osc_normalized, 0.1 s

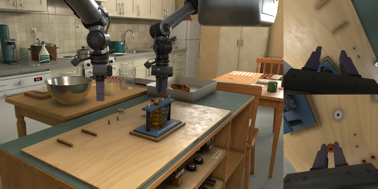R 374 -172 136, 0 0 -100, 99 -14 0, 20. L 429 191 178, 0 0 -100, 70 -72 0, 48. Base. Camera -235 882 425, 55 -80 -25, -82 -57 1

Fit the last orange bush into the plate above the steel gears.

[-0.081, 0.116, 0.041, -0.001, -0.001, 0.031, 0.80, 0.000, 0.000, 0.000, 0.000, 0.000, 0.000, -0.03, 0.000, 0.000, 0.000]
